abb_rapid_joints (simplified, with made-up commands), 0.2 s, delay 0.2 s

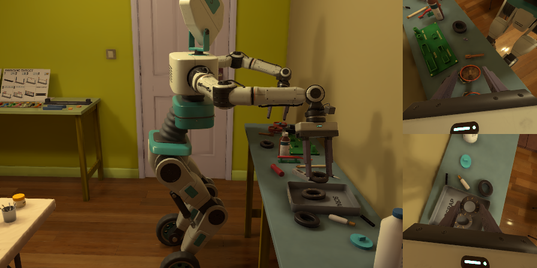R joints 82 88 -78 70 -114 87 74, 350 -768 119, -3 -40 -92, -100 5 1, 57. L joints 95 24 -110 61 139 -79 83, 508 75 82, -32 -47 -82, -83 56 0, 76. Torso joints 258. Base. Camera -210 -1842 608, 15 94 -30, 99 -16 1
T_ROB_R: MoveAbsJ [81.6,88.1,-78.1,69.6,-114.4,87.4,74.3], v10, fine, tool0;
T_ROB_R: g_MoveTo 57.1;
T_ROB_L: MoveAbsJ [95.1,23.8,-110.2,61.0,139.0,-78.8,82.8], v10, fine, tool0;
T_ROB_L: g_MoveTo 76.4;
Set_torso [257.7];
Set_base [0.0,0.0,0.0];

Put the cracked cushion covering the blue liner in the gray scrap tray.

T_ROB_R: MoveAbsJ [71.9,86.9,-83.8,67.3,-110.1,72.9,79.6], v200, fine, tool0;
T_ROB_R: g_MoveTo 53.0;
Set_base [-0.1,0.0,0.0];
